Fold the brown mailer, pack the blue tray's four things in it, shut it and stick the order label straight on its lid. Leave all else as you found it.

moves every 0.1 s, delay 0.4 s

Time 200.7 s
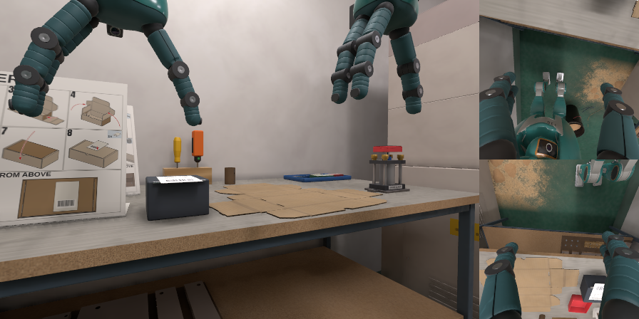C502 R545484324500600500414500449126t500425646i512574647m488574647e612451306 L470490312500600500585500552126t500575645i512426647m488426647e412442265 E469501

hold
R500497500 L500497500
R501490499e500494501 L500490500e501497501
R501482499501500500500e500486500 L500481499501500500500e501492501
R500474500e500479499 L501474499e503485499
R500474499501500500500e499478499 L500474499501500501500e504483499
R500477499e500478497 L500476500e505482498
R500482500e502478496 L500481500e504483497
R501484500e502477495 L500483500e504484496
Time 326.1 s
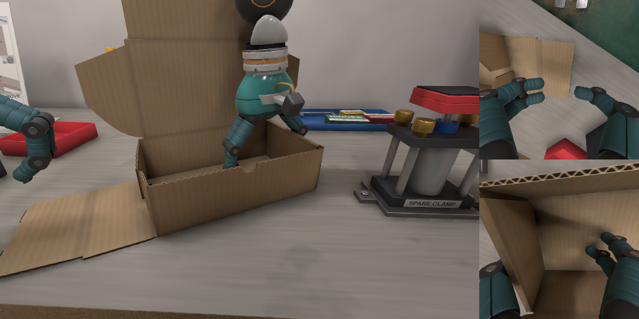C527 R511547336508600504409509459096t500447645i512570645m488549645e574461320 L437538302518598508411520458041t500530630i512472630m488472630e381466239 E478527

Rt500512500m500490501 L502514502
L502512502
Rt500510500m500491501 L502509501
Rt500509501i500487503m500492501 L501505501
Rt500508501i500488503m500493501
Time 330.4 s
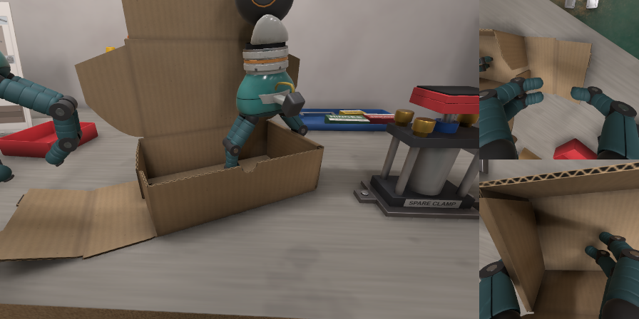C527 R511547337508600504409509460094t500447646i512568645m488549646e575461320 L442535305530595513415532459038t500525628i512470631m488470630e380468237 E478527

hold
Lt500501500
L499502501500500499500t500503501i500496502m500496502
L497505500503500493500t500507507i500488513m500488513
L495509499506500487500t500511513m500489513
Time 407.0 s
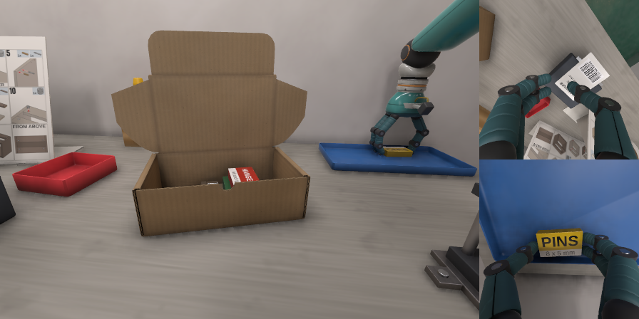C521 R604551398500600499400500502063t500461646i512541646m488542646e592466330 L407516312507600503419507442024t500521645i512480646m488480646e406460235 E458521

Rt500507499i500494500m500494500
Rt500510499i500492500m500492500
hold
Ri500491500m500491500
Ri500491499
Rm500491499
Rt500509498
R501500500
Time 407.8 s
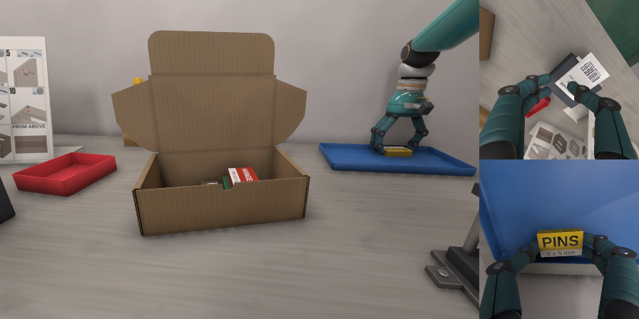C521 R604551398500600499400500502060t500463646i512541647m488541647e592466330 L407516312507600503419507442024t500521645i512480646m488480646e406459235 E458521

R501487500
R498472498
R489470488
R479477478500499499500
R471486470500498499500
R466492465500498500500
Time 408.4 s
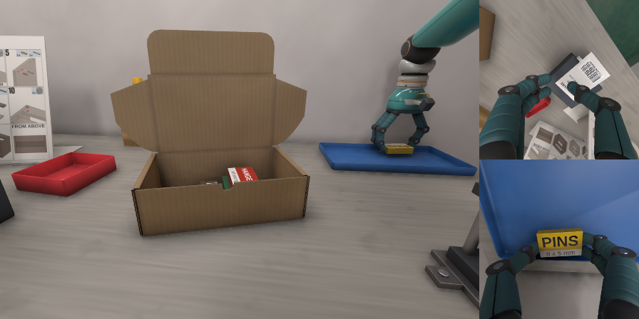C521 R604545398501600499400501502060t500463645i512540646m488540646e593462328 L407516312507600503419507442024t500521645i512480646m488480646e406459235 E458521

R463495462500498501500
R463496462500498500500e518492478
R463495462499498500500
R462495463499497501500
R461493466
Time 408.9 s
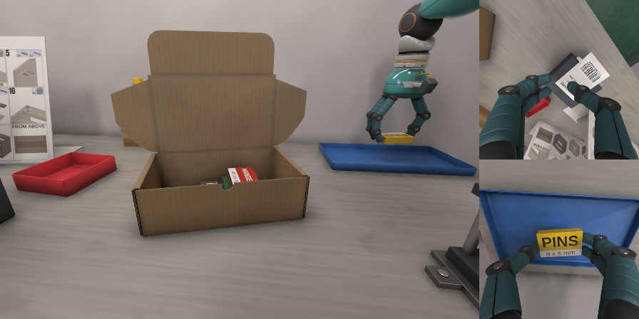C521 R590538384502600500400502500060t500463645i512540646m488540646e604451318 L407516312507600503419507442024t500521645i512480646m488480646e406459235 E458521

R459494468499498501500
R457493471499498501500
R455491474499498501500
R453490477499498501500
R453490479499498501500
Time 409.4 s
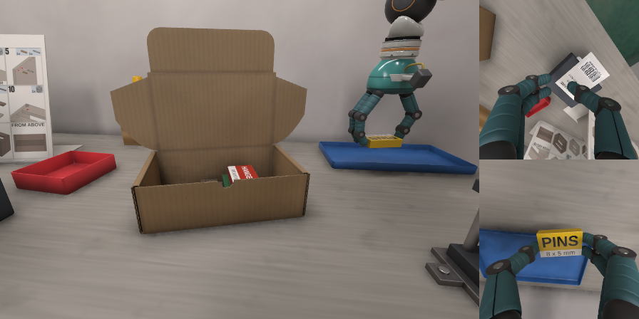C521 R567534363502600500400502495060t500463645i512540646m488540646e610446309 L407515312507600503419507442024t500521645i512480646m488480646e405459235 E458521

R453490479499498501500
R453490479500498501500
R452491481500498501500
R452493483499498501500
R450497485499497500500e464503526
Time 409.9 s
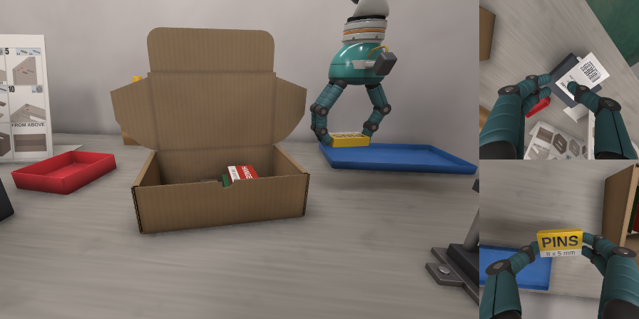C521 R542528350501600500400501492060t500463645i512540646m488540646e605447316 L407515312507600503419507442024t500521645i512480646m488480646e406459235 E458521

R449501489500496500500e457502526
R449507495501495500500
R452513499500495499500
R469509501
R488503500500499500500
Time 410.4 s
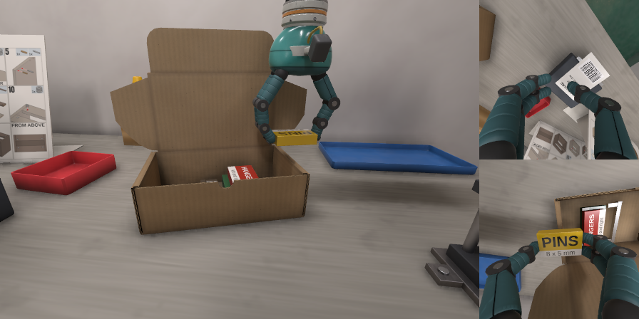C521 R516526341501600500401501486060t500463645i512540646m488540646e587449329 L407515312507600503419507442024t500521645i512480646m488480646e406459235 E458521

hold
hold
R500517500
R498531500500499501500
R499529500
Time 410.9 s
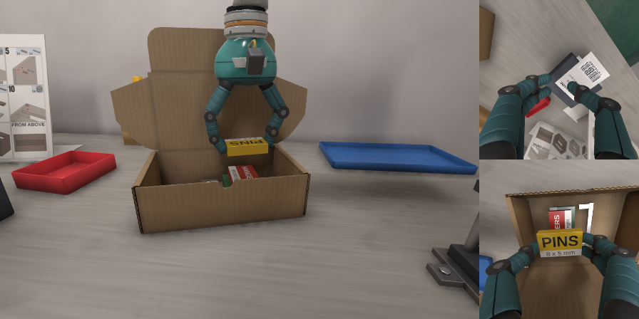C521 R502529341502600500402502482060t500463645i512540646m488540646e574452335 L407515312507600503419507442024t500521645i512480646m488480646e406459235 E458521

R500517500
R501508500
hold
hold
hold
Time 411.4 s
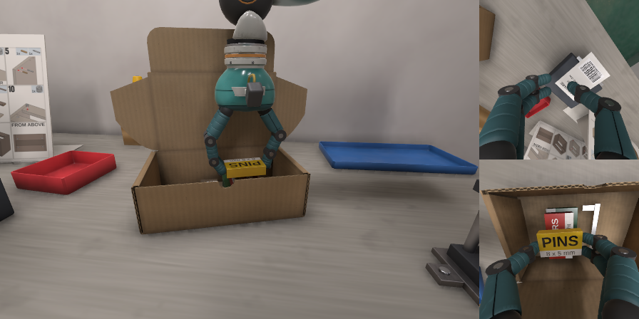C521 R502539341501600500402501481060t500463645i512540646m488540646e572456336 L407516312507600503419507442024t500521645i512480646m488480646e406459235 E458521

Rt500507499i500494500m500494500 L502496501503507500500
Rt500502500i500498500m500498500 L504492501505513500500
R500500500t500499500i500501500m500501500 L504491500506515500500
R500497500t500498500i500502500m500502500 L504492500506516500500
R500478500500498500500t500497500i500503500m500503500 L504491501506516500500
R500457500501495501500t500497500i500503500m500503500 L505491501506516500500
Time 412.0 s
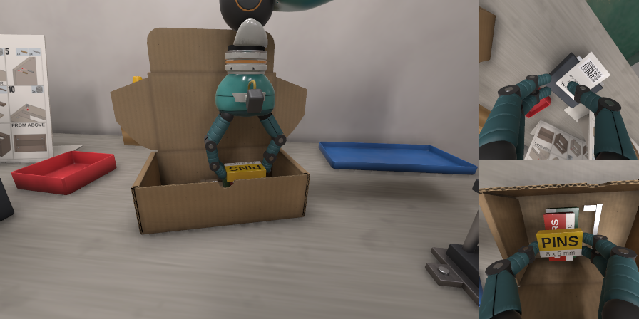C521 R502540341501600500402501481060t500463645i512540646m488540646e572456336 L408514312507600505415509447024t500521645i512480646m488480646e404458234 E458521

R500447499502486503500m500503500e515478491 L504491500506516500500
R500448498503476505500t500497500i500501500m500500501 L504492500506516500500
R499449499503472507500t500497500i500499500m500499500 L504491501506515500500
R499450499503471507500i500499500 L504492501506515500500
R499449499503471507500 L504492501506515500500
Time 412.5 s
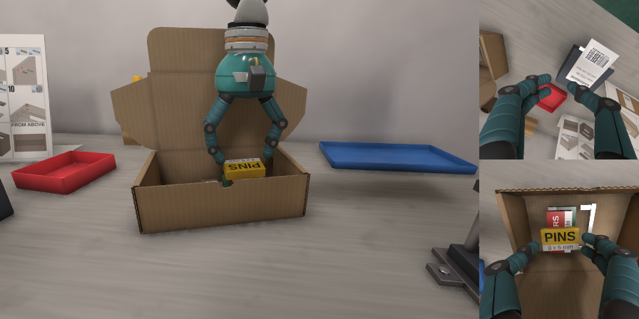C521 R502528341499600501403500475067t500459645i512543646m488543646e576450334 L410510313510599514404513476024t500521645i512480646m488480646e401458229 E458521

R499450500503470507500 L504492500506516500500e496497495
R499453501503470507500 L504491501506516500500
R499458502503470507500 L504491501506515500500
R498466505503470507500 L504492501506515500500
R497474508503470507500 L503492501506516500500
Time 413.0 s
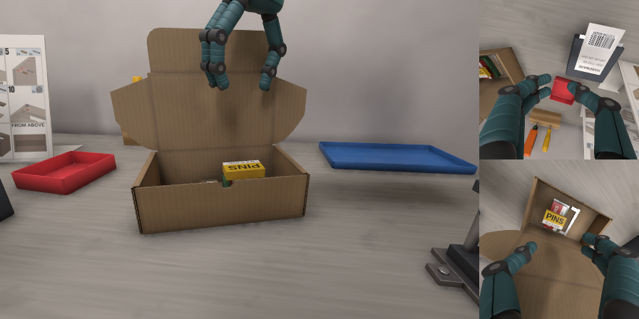C521 R501503340486599503426492433070t500456645i512543646m488543646e583445329 L412506313515597521401514503024t500521645i512480646m488480646e399458227 E458521

R496482511502470508500e499496499 L503491501506516500500
R495489514502470508500e497498501 L504491501506515500500
R495494516502470508500 L504491501506515500500
R495499517502470507500 L503493501506515500500
R494499517502470507500 L504492501506516500500
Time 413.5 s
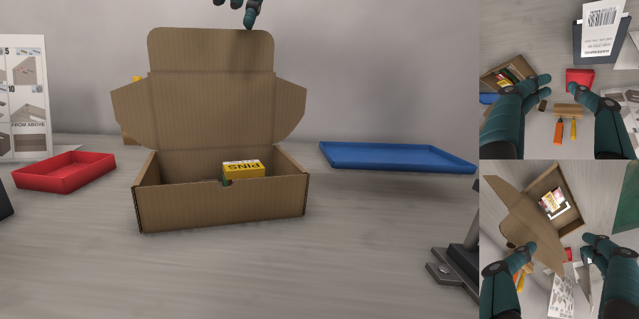C521 R499481342473596496475489404070t500456645i512543646m488543646e586443327 L414501314522594526407513534024t500521645i512480646m488480646e397458225 E458521

R494499517502470508500 L504492501506516500500
R494500517503470508500 L504491501506516500500
R495500516503472507500 L504492501506514501500
R497499510501482504500 L503495501504509500500
R499500503
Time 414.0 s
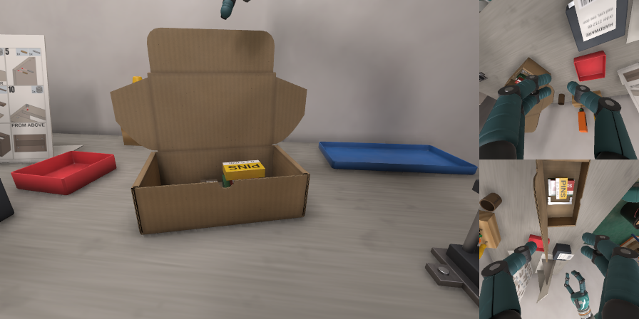C521 R496478350465592480531491405070t500456645i512543646m488543646e582444330 L417496315530591529421507561024t500521645i512480646m488480646e397459224 E458521

R500500500501499501500 L500500500
hold
hold
B500500499
B502503492
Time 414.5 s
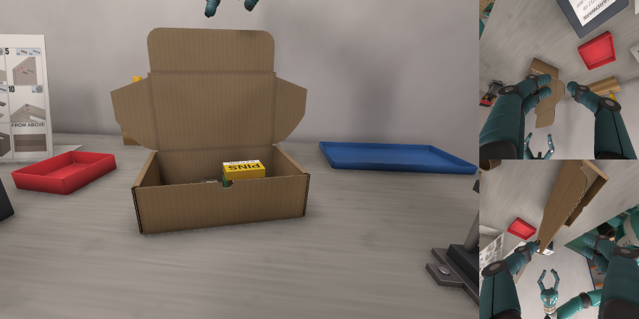C521 R494478356466589469565498424070t500456645i512543646m488543646e574447333 L418493315537588529435502576024t500521645i512480646m488480646e398460225 E458521

B505509480
B508516465
B512522452
R498500499 B515527441
B517530433
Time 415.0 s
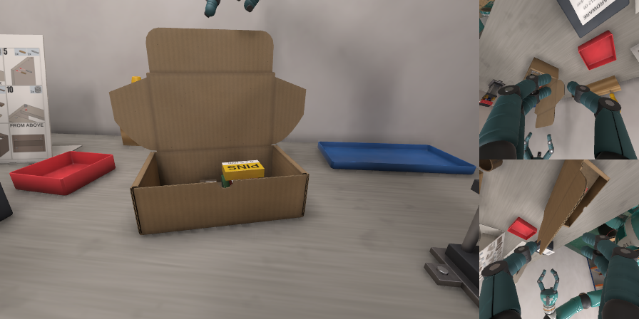C521 R494478356466589469565499424070t500456645i512543646m488543646e574447333 L418493315536588529435502576024t500521645i512480646m488480646e397460225 E458521

B519531428
B519531428
B518530430
B517528434
B515525442
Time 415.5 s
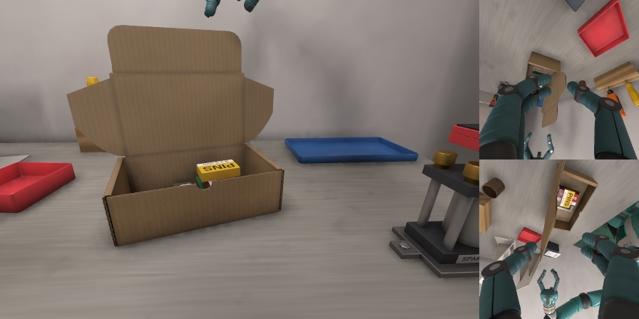C521 R494478356465589469565499424070t500456645i512543646m488543646e576447331 L418493315537588529435502576024t500521645i512480646m488480646e396460228 E458521

B512521453
B508515466
B504509480
hold
hold
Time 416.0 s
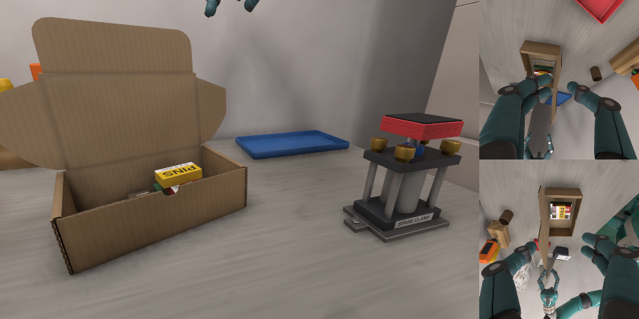C521 R494478356465589469565499424070t500456645i512543646m488543646e575447334 L418493315537588529435502576024t500521645i512480646m488480646e398460225 E458521

hold
hold
hold
hold
hold
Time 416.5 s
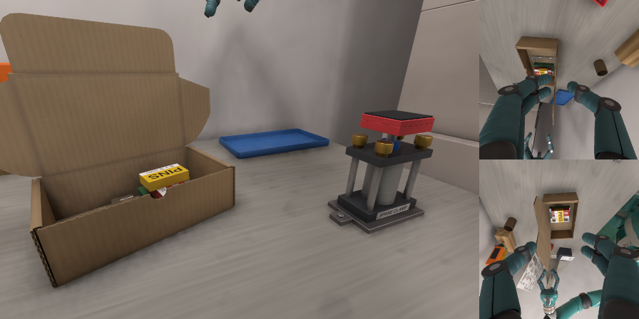C521 R494478356465589469565499424070t500456645i512543646m488543646e574447334 L418493315536588529435502576024t500521645i512480646m488480646e398460225 E458521

hold
E514502
E541504
E571507
E589508
E587508
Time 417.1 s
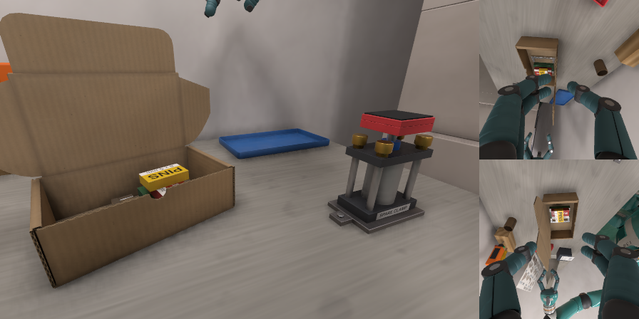C521 R495478356465589469565499424070t500456645i512543646m488543646e574447333 L418493315537588529435502576024t500521645i512480646m488480646e397460225 E458521

E563505
hold
hold
hold
hold
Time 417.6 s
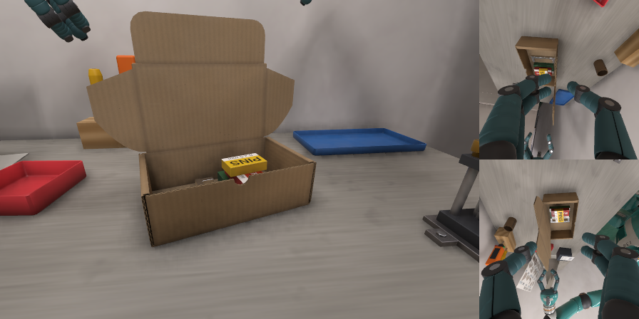C523 R542477349457589484532499405070t500456645i512543646m488543646e608446298 L456492339545588514467502594024t500521645i512480646m488480646e404459263 E480523

hold
hold
R497514511 L500505500
R494529522 L501509500
R493536527 L501512501
R493535526 L501512501
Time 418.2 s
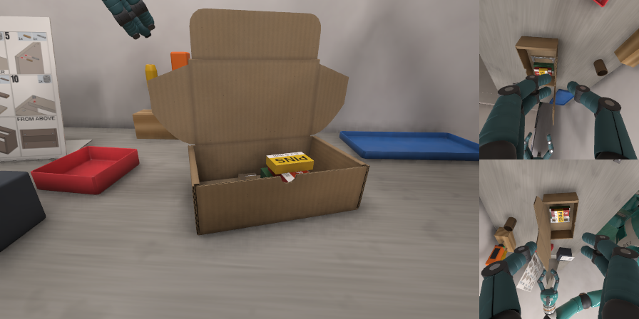C524 R551477345456589488525499403070t500456645i512543646m488543646e613446290 L465492342546588510475502597024t500521645i512480646m488480646e407459271 E484523

R494534526 L501511500
R494532523 L501510500
R496520515e489506509 L501507500
hold
hold
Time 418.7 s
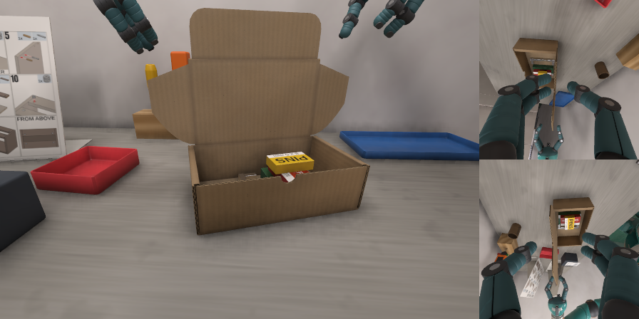C524 R548492357456589487525499403070t500456645i512543646m488543646e607451296 L466497342546588510475502597024t500521645i512480646m488480646e406462271 E484523

hold
hold
hold
hold
L499500501
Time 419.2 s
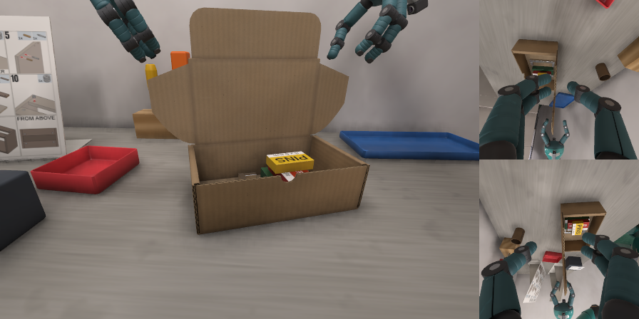C524 R547499362456589488525499403070t500456645i512543646m488543646e602455301 L466499342546588510475502597024t500521645i512480646m488480646e406463271 E484523

hold
L500500500
hold
hold
hold
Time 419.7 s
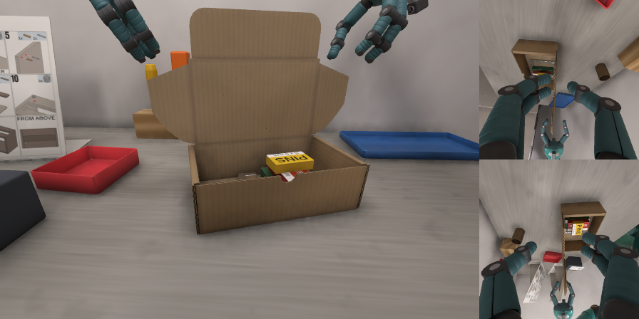C524 R547499362456589488525499403070t500456645i512543646m488543646e602455301 L466499342546588510475502597024t500521645i512480646m488480646e406463271 E484523

Re500509502
Re500515503
Re499515503
Re499514503
Re499514502
Re497516504
Re497515503
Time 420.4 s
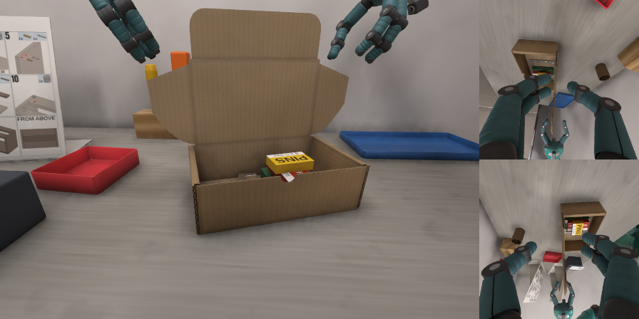C524 R547499362456589488525499403070t500456645i512543646m488543646e602460301 L466500342546588510475502597024t500521645i512480646m488480646e406464271 E484523

Re497514503
hold
hold
hold
hold
